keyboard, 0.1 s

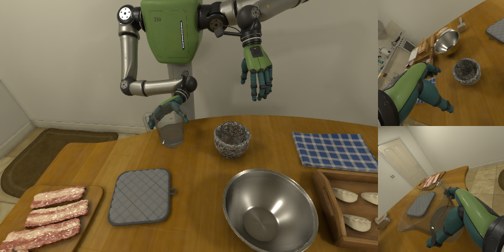R -113 508 598, 10 38 -92, -99 0 -11, 96, tips 15 -23 117, 21 117 117, 4 118 119, -13 119 114, -28 115 94. L 183 367 599, 0 100 -1, -18 1 98, 96, tips 15 9 124, 21 -103 125, 4 -102 125, -13 -103 122, -27 -101 104. Camera 587, -4 66 75, 100 7 0

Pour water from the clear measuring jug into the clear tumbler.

-
